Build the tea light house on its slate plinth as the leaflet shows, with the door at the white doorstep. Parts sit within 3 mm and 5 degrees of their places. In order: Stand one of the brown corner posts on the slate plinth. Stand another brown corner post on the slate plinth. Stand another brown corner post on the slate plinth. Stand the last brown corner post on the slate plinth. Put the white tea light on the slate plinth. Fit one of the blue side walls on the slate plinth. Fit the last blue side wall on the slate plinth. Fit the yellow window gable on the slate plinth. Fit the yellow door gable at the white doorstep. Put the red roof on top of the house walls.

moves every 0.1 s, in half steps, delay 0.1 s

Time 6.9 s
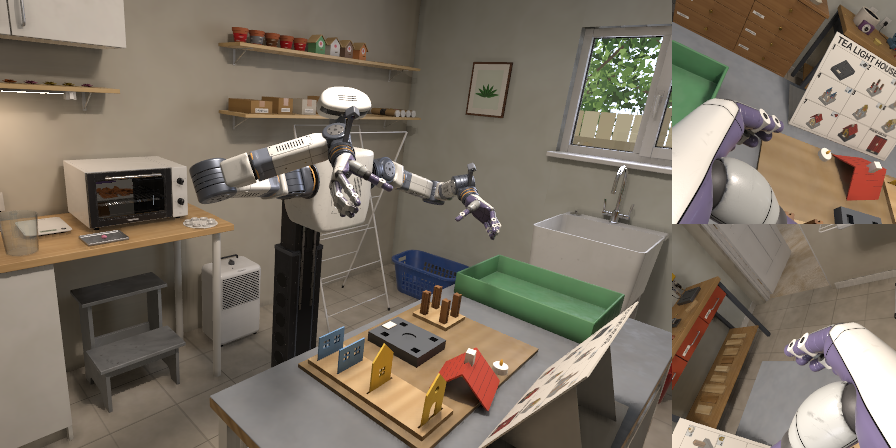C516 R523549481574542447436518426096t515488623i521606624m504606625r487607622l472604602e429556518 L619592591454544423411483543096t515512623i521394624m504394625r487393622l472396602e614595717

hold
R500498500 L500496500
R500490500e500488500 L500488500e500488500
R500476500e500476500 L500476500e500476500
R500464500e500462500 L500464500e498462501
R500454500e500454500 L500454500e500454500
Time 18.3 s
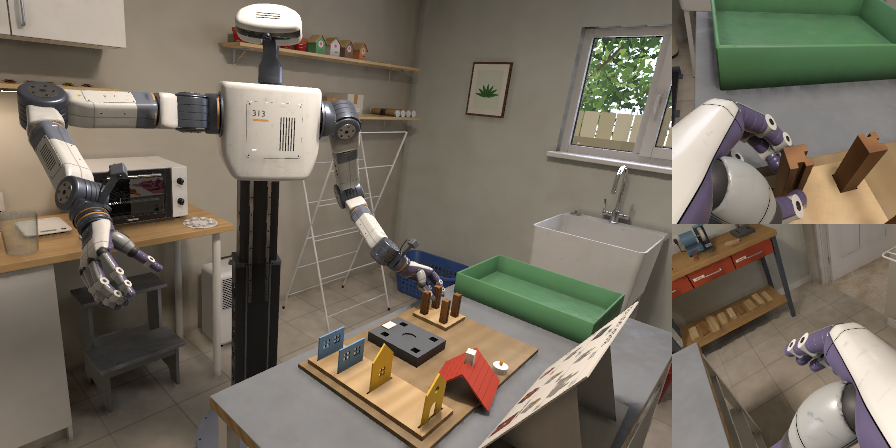C516 R420584431576564497496500400096t515488623i521606624m504606625r487607622l472604602e333519512 L592650577550572452430500428021t515470624i524434625m506436625r490460566l479461560e518587652

Lt500497500i500504500m500504500
Li500504500m500500501
Lt500502500i500504500m500499500
Lt499500500i499500500m500501499
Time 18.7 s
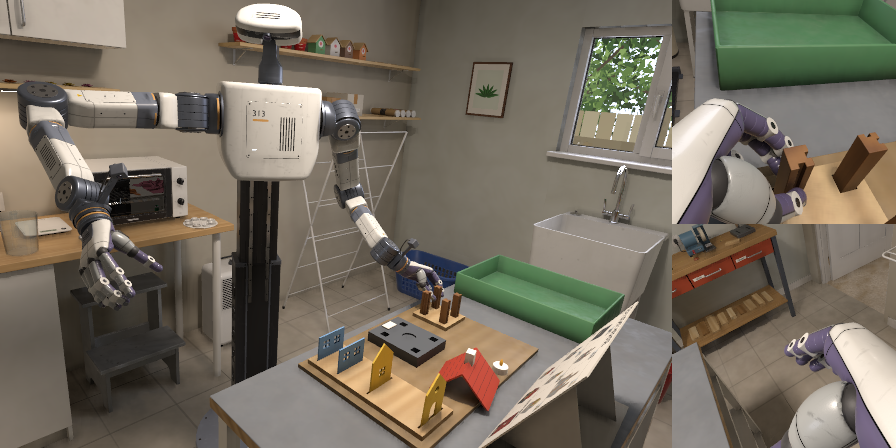C516 R420584431576564497496500400096t515488623i521606624m504606625r487607622l472604602e333519512 L592650577550572452430500428018t515470624i524438625m506437626r490460567l479461560e518587652

Lt500495499i500501500m500504499r500500498l500500499
Lt501489498i500502499m500505499r500500497l500500497
Lt501491498i500504499r500500497l501500497
L500488500i499505499m499506498r500500497l501499497
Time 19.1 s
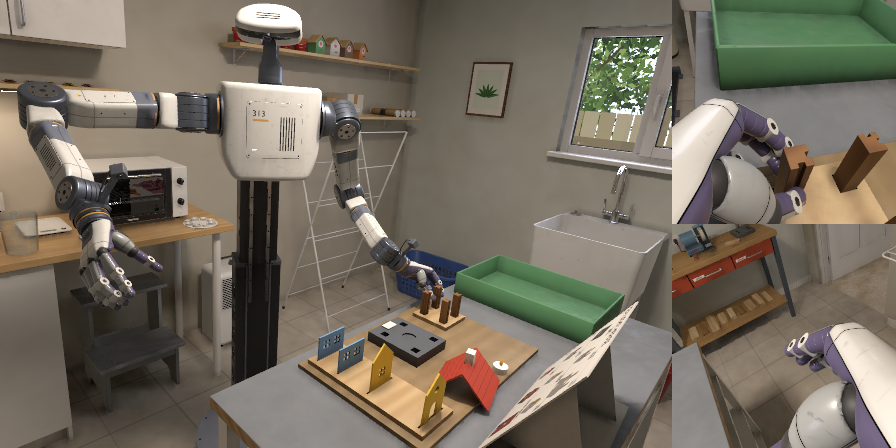C516 R420584431576564497496500400096t515488623i521606624m504606625r487607622l472604602e333519512 L592650577550572452430500428016t515469624i524438625m507438626r490460564l479461557e518587652

L500466500r500500497
L495438494r500500497l500500498e503486516
L484414481t501492498m500505498r500500497l500500498e504488513
L473402467e503496505
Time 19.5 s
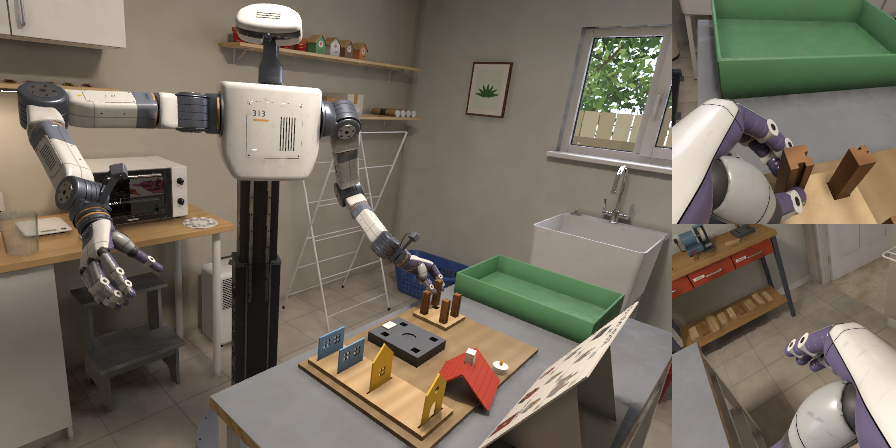C516 R420584431576564497496500400096t515488623i521606624m504606625r487607622l472604602e333519512 L591640576550572452430500428016t515469624i523438626m506439625r490460560l479460554e519585654

R500500500 L463398456r500499497l500499498e500506491
L454408442e496520473
L443426428e493534452
L432450415499502498500r499499499l500499498e486548434
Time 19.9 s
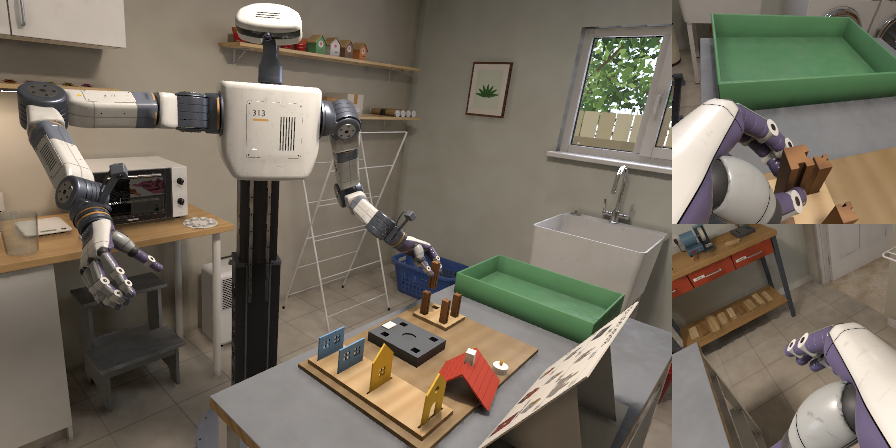C516 R420583431576564497496500400096t515488623i521606624m504606625r487607622l472604602e333519512 L583623566550572452430500428016t515469624i523438626m506439625r490459558l479459552e518588650

L424476408e477552420
L424506408e471548416
L428534411r500499499e486538420
L435560420e501526433
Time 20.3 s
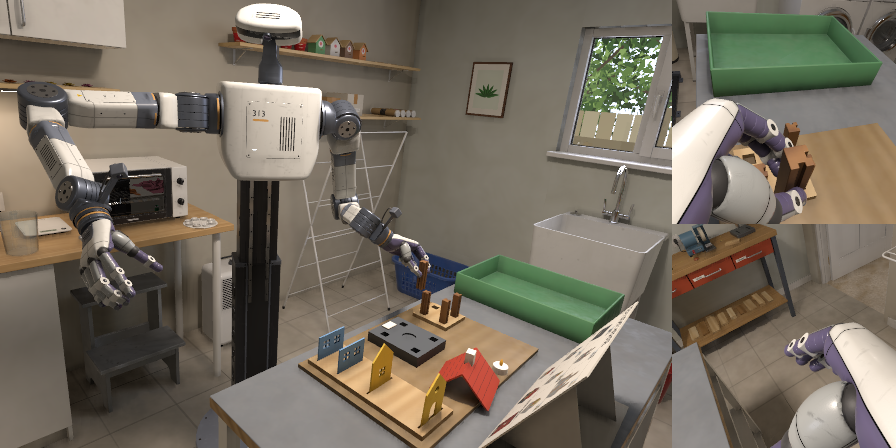C516 R420584431576564497496500400096t515488623i521606624m504606625r487607622l472604602e333519512 L569622549550572452430501428016t515469624i523438626m506439625r490458557l478458551e514597635

L444580431498502501500e498522441
L459586449e487516455
L474578468e485512469
L486554485
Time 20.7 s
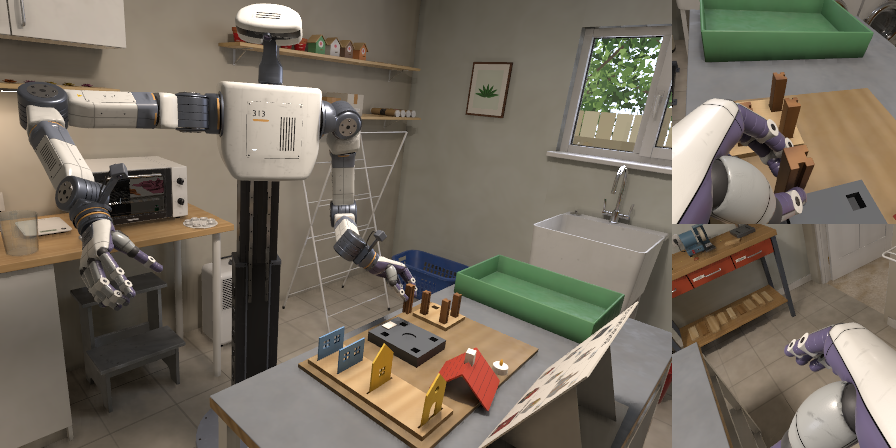C516 R420584431576565497496500400096t515488623i521606624m504606625r487607622l472604602e333519512 L560637539550572451430500429016t515469624i523438626m506439625r490458556l478458551e513601626

L494528496
hold
hold
hold
L500500500502500499500
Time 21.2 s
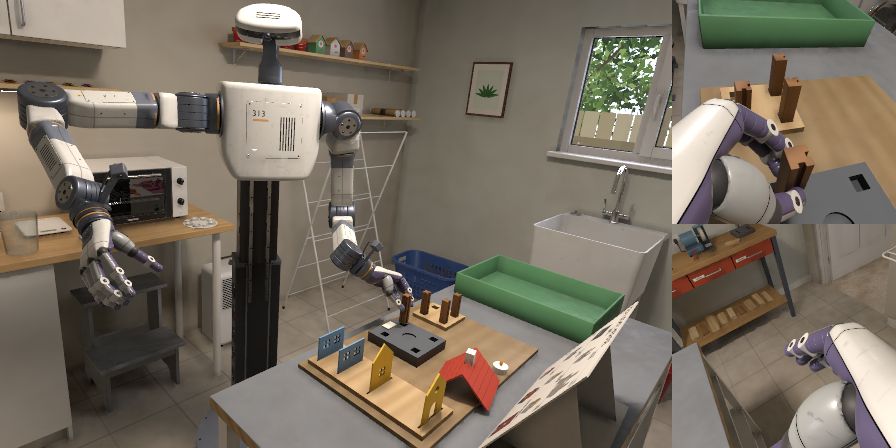C516 R420583431576564497496500400096t515488623i521606624m504606625r487607622l472604602e333519512 L560640538549572451430500429016t515469624i523438626m506439625r490458556l478458551e512601625

L501502502503500496500
hold
L501502502504502498500
L498504501502502499500
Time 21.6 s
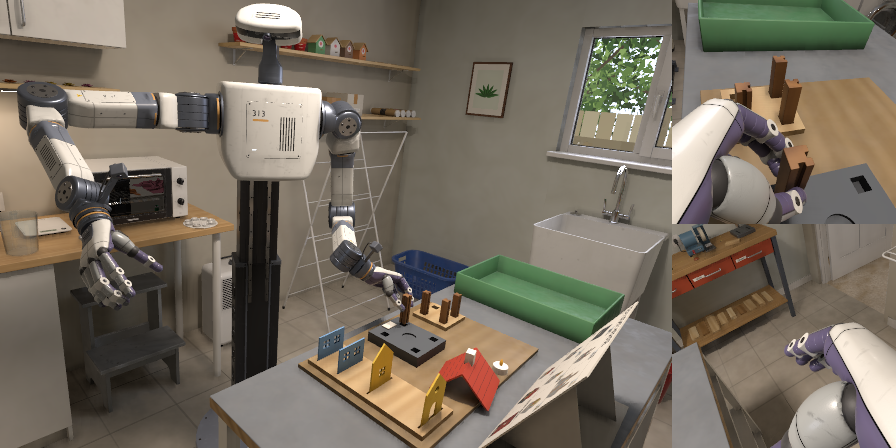C516 R420584431576564497496500400096t515488623i521606624m504606625r487607622l472604602e333519512 L560641538550572452429502429016t515469624i523438626m506439625r490458556l478458551e512601625

L498508501
L500510500
L500512500
L500510500
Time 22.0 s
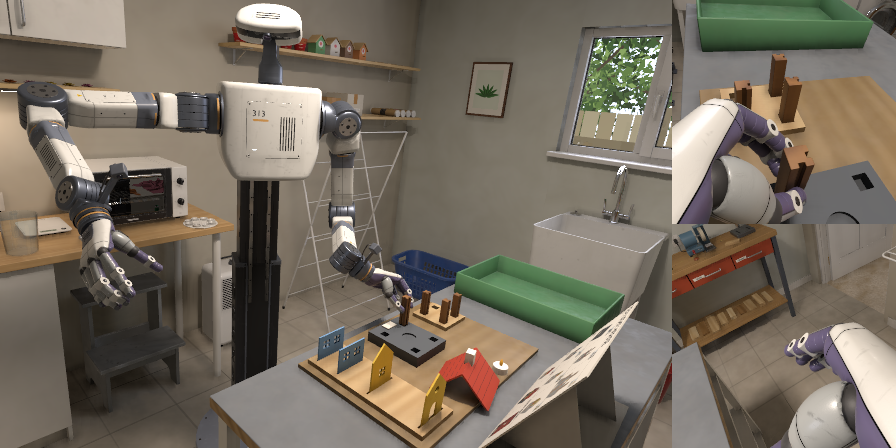C516 R420584431576564497496500400096t515488623i521606624m504606625r487607622l472604602e333519512 L560642538550572452429503430016t515469624i523438626m506439625r490458556l478458551e512601625

L500510500
L500510500
L500512500
L500512500
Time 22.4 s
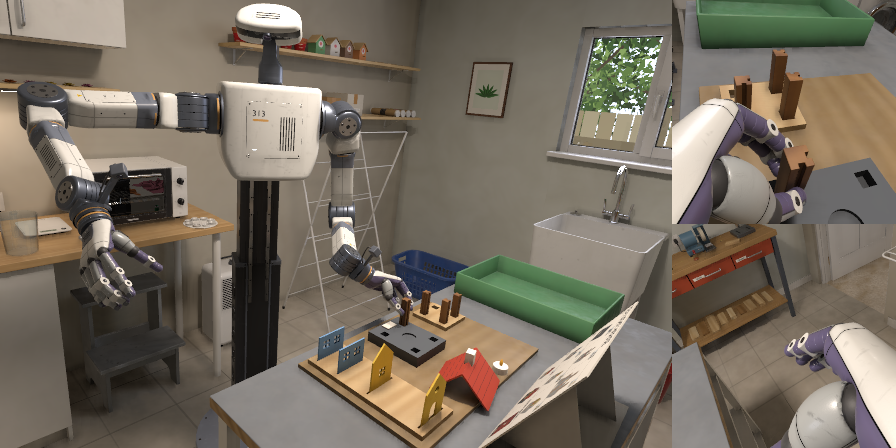C516 R420584431576564497496500400096t515488623i521606624m504606625r487607622l472604602e333519512 L560644538550572452429503430016t515469624i523438626m506439625r490458556l478458551e512601625

L500512500
L500510500
L500510500
hold
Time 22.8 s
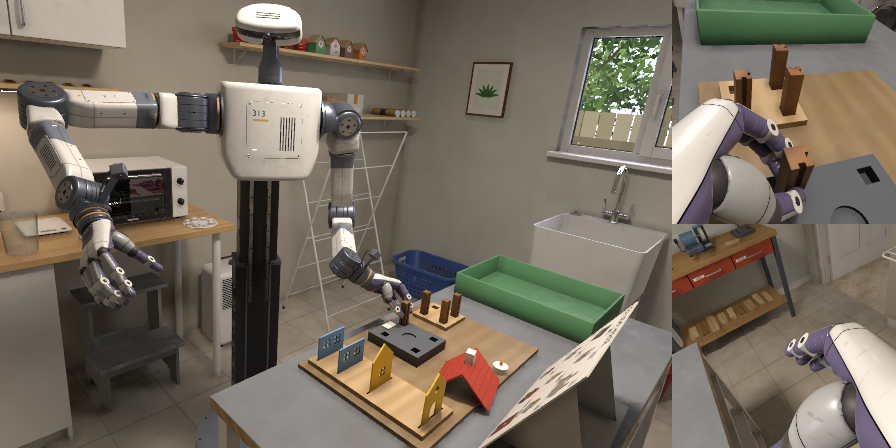C516 R420584431576564497496500400096t515488623i521606624m504606625r487607622l472604602e333519512 L560646538550572452429503430016t515469624i523438626m506439625r490458556l478458551e512601624

hold
hold
Lt500496499i500502499m500502499
L496498502t499500500i500501500m500501500
L489484510t500502500i500498500m500498500
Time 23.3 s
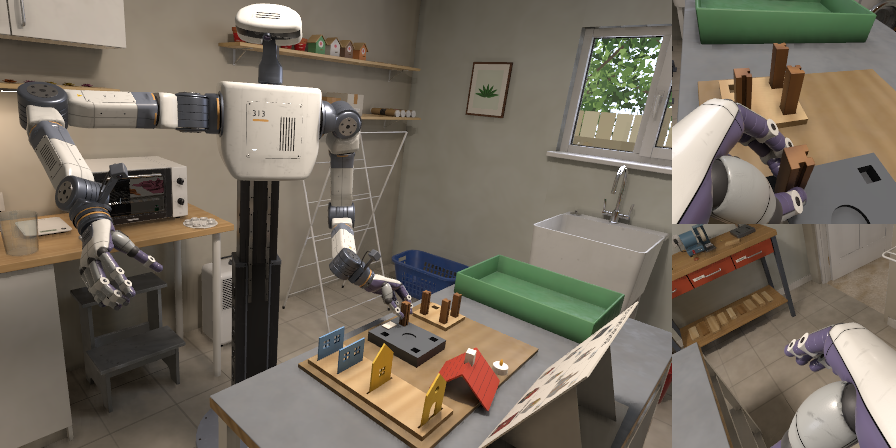C516 R420584431576564497496500400096t515488623i521606624m504606625r487607622l472604602e333519512 L560647539550572452429503430017t515470624i524438625m506438625r490458556l478458551e512601624

L480470519t500504500i500496500m500496500
L475454530t500507500i500491500m500491500r500501502l500501501e493490532
L480446536t500505500i500493500m500493500r500503503l501503503e499486538
L516438541r500501506l501502505e516484543
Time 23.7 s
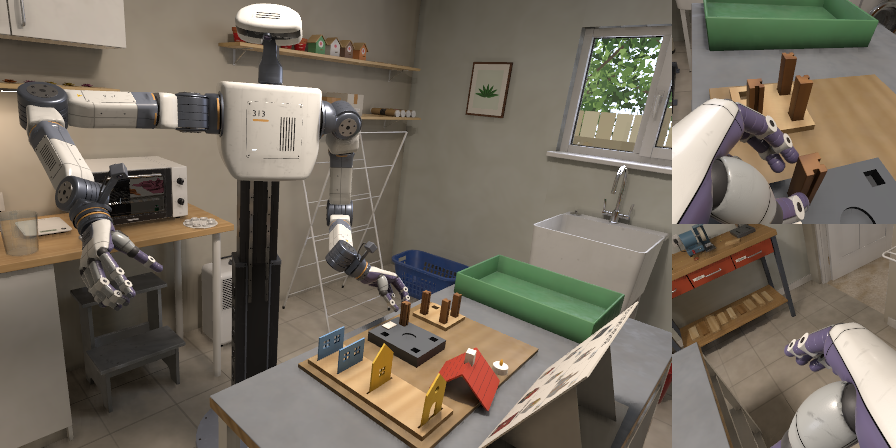C516 R420584431576564497496500400096t515488623i521606624m504606625r487607622l472604602e333519512 L555639543550572452429503430031t515476625i524430626m506430626r490459558l478460552e510600630

L554436543500498500500r500500504e533480544
L586446545r500501503l500500502e547476546
L597460549r500500502l500500502e552472548
L601480553498500501500r500500502e553468550
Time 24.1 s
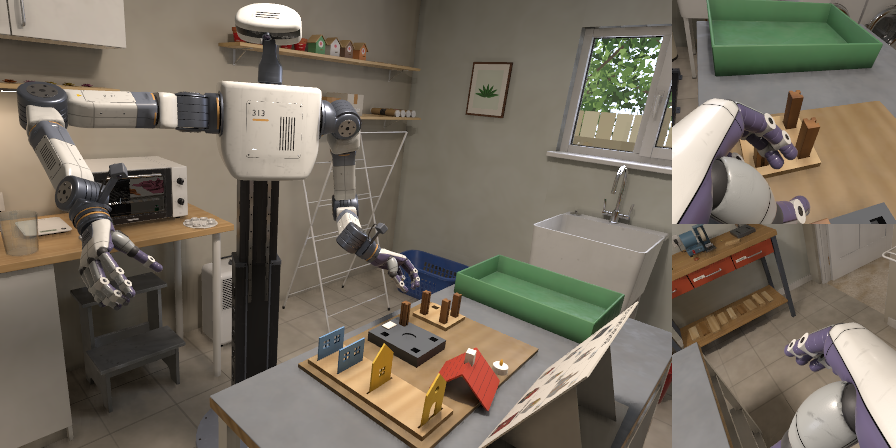C516 R420584431576564497496500400096t515488623i521606624m504606625r487607622l472604602e333519512 L568629552550572452429502429032t515477624i524429626m506430625r490460563l479461556e518595638

L602494555r500500502l500500502e552466548
L601514553r500500502e547466542
L598532550t500502500i500498500m500498500l500500502e540470532
L589554546501498502500e532476520
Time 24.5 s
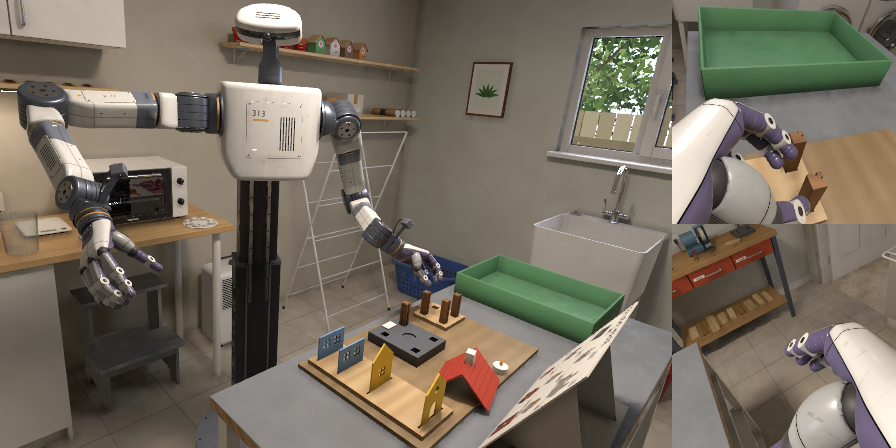C516 R420583431576564497496500400096t515488623i521606624m504606625r487607622l472604602e333519512 L587631562550572451429501429033t515477624i524429626m506429625r490460565l478461559e527589647

L577568540i500499500r500500501e525484510
L560568533e519492502
L543556524
L524534513
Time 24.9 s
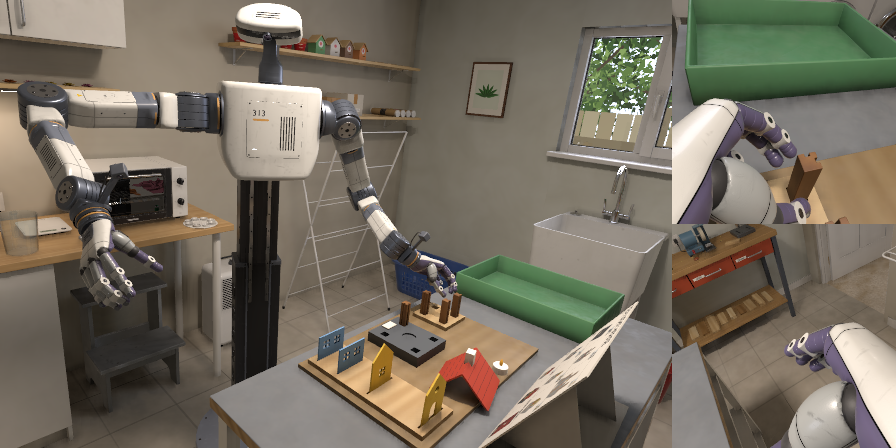C516 R420584431576564497496500400096t515488623i521606624m504606625r487607622l472604602e333519512 L599643568550572452430501429036t515479624i524428626m506428625r490460566l478461559e531587648

hold
hold
hold
L500500500
L502502499
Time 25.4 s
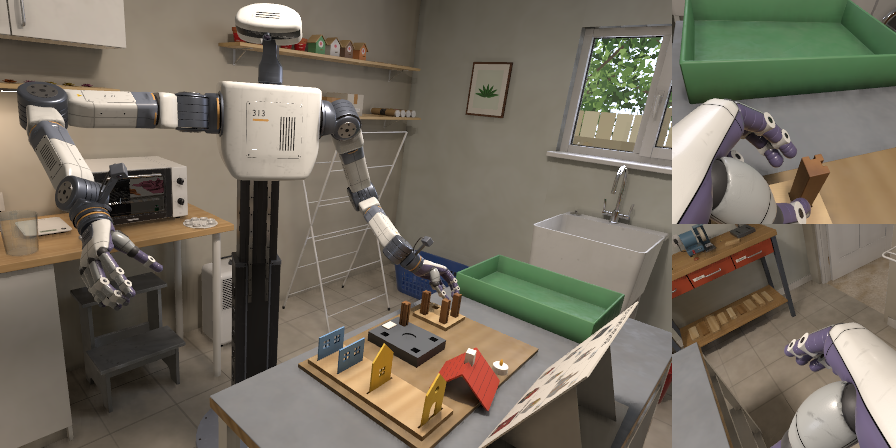C516 R420584431576564497496500400096t515488623i521606624m504606625r487607622l472604602e333519512 L600644569550572452430501429036t515479624i524428626m506428625r490460566l478461559e531587647

L510512493498500501500
L517522485t500496500i500505500m500504500
L519528480t500495499i500503499m500502499r500500499
L517526481t500496500i500503500m500504500r500499500
